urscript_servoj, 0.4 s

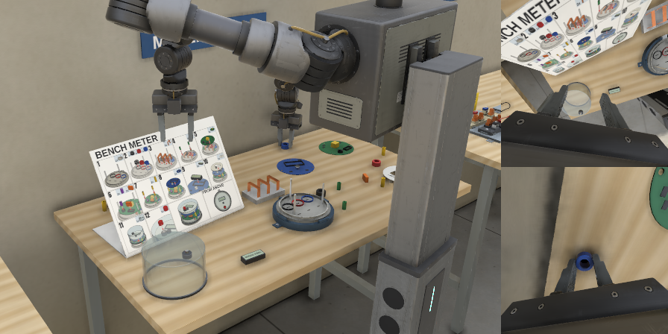R joints 68 13 -128 22 -50 27 5, 630 -362 20, 0 0 -100, -93 -36 0, 30. L joints 120 48 -128 125 -67 8 -63, 431 340 318, 0 1 -100, -71 -71 0, 60. Torso joints 925. Base. Camera -636 1223 893, 61 -67 -43, -73 -68 1
servoj([1.1930, 0.2300, -2.2271, 0.3768, -0.8735, 0.4745, 0.0877]) # right
rq_move(185) # right
servoj([2.0953, 0.8374, -2.2380, 2.1841, -1.1697, 0.1343, -1.0996]) # left
rq_move(116) # left
set_torso([0.925])
set_base([0.000, 0.000, 0.0000])

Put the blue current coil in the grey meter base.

servoj([1.2194, 0.2616, -2.1734, 0.4448, -0.9134, 0.4200, 0.0703]) # right
rq_move(254) # right
set_base([0.000, 0.000, -0.0005])
